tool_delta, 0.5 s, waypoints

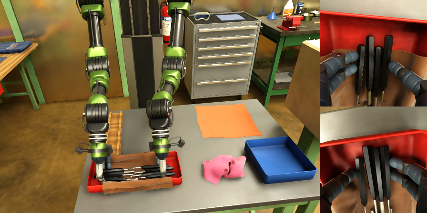R -236 686 616, 0 100 0, -4 0 100, 50, tips 0 -34 145, 12 33 147, -12 33 146. L -19 684 629, -1 100 2, 8 2 -100, 47, tips 0 31 145, 12 -32 146, -12 -33 147. Base. Camera 1560, -2 54 84, 100 4 0

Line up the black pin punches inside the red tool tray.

R504499501500500500483t500505499i500496500m500495499 L513499502500500500497t500501501i500501501m500502500 B500500500
